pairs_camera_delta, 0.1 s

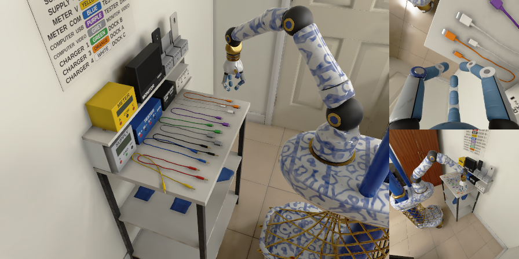R 174 -201 1471, 4 74 68, -93 -22 30, 25, tips 0 -20 146, 18 10 147, -18 10 146. Base. Camera 1749, -4 -74 -67

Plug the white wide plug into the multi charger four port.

position x=-1 y=+29 z=+13 rotation rx=+0.0 ry=+0.2 rz=+0.2 grip=+1 thumb thumb_x=+0 thumb_y=+0 thumb_z=+0 index index_x=+0 index_y=+0 index_z=+0 middle middle_x=+0 middle_y=+1 middle_z=+0
